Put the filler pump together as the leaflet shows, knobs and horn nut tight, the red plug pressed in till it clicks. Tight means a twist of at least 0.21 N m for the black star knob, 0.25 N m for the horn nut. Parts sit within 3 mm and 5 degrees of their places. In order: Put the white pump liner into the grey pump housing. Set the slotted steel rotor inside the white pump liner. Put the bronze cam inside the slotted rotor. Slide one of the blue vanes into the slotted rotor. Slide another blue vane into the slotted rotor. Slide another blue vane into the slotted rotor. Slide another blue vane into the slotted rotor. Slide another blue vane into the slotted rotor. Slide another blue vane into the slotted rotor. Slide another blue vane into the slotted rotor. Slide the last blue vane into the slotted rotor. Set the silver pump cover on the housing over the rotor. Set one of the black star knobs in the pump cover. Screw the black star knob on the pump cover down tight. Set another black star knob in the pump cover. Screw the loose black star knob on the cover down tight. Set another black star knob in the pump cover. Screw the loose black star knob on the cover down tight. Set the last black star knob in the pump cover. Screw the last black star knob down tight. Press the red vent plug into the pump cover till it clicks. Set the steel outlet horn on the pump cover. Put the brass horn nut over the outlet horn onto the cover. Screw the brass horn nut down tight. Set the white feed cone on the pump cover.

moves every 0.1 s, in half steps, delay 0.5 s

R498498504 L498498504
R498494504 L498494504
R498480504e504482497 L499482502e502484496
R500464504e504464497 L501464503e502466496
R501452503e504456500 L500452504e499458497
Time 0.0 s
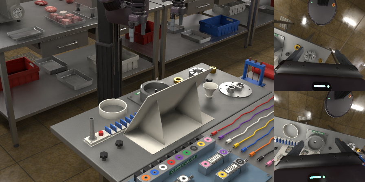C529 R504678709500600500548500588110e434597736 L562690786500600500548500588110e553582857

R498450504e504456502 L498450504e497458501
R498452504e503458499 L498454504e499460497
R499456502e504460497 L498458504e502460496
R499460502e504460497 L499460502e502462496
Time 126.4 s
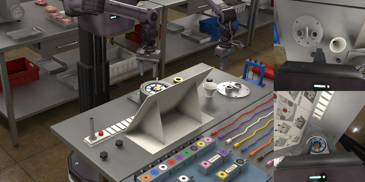C529 R517707660500600500404500528050e457607627 L617718702500600500426500433000e586625766

R448500369500528500500e427504483 L545560510
R445498366500530500500e433502488 L520542507
R444498367500530500500e446506492 L503524505
R444498367499528499500e461508495 L496510504
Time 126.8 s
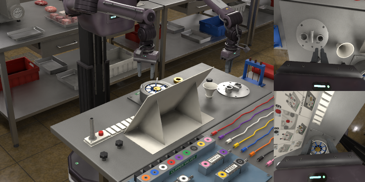C529 R512705646500600500407500537050e447607623 L630727706499600500427500432021e586630760

R445498369499528499500 L495502503
R447500370499528501500
R450506375499526501500
R461524399500522500500
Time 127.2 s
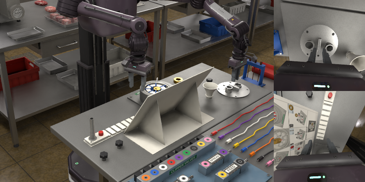C529 R501705616500600501418500557050e431608620 L637737707500600500427500431021e585636752

R472546429499516499500
R484574461497508500500
R492594485e529566491
R499602499e524576491
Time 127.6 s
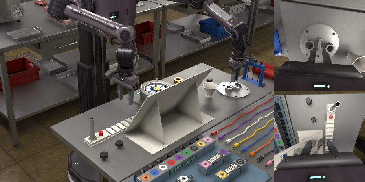C529 R490705590500600501430500572050e426610620 L637737707500600500427500431021e585637753

R499596504e527564497
R500570503
R500540503499502499500
R500518503
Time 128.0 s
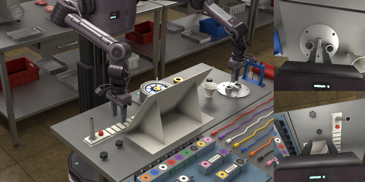C529 R485718576500600500438500578050e429617618 L637737707500600500427500431021e585637753

R497504503500500500500
hold
hold
hold
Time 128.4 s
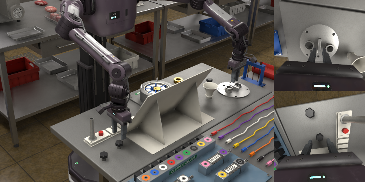C529 R485737576500600500438500578050e433630617 L637737707500600500427500431021e585637753

hold
L499500501
L500500500
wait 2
L497514503
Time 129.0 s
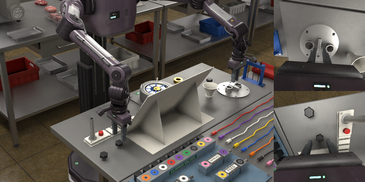C529 R485738576500600500438500578050e434631617 L637737707500600500427500431021e585637753

L496532504
L495538503
L496534502
L496520502
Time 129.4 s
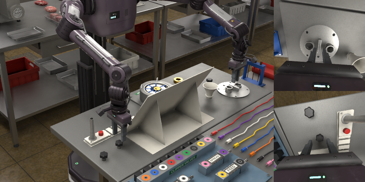C529 R485738576500600500438500578050e434631617 L637738707500600500427500431021e585637752

hold
hold
L496496504500498500479
hold
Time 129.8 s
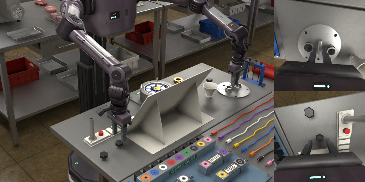C529 R485738576500600500438500578050e434631617 L637744707500600500427500431021e584641749

L496498502
hold
hold
hold
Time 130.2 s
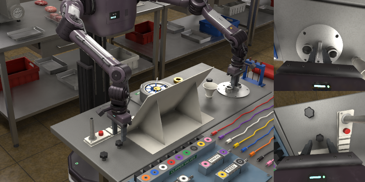C529 R485738576500600500438500578050e434631617 L637747707500600500427500431021e583643748

hold
hold
hold
hold
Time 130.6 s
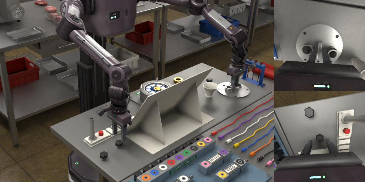C529 R485738576500600500438500578050e434631617 L637747707500600500428500431013e583643748

L496496504
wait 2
L498492506
L496486504
L496476504
L496466504
L496458502
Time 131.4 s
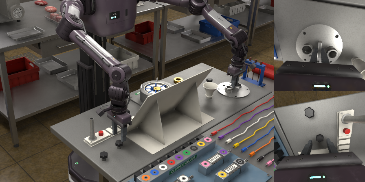C529 R485738576500600500438500578050e434631617 L637747707500600500427500431012e583643748

L492450501
L493456499
L494470500
hold
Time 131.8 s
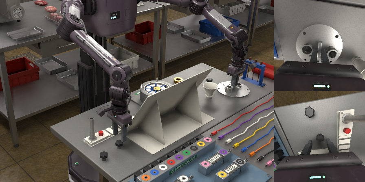C529 R486738576500600500438500578050e433631617 L638746708500600500428500431012e583642749

L494486500
L494486500
hold
hold
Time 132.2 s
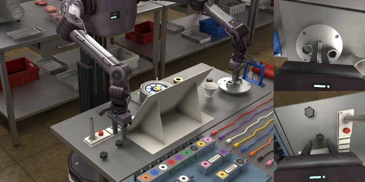C529 R485738576500600500438500578050e433631617 L638739707500600500428500431012e585638752

hold
L492486501
L490484499
hold
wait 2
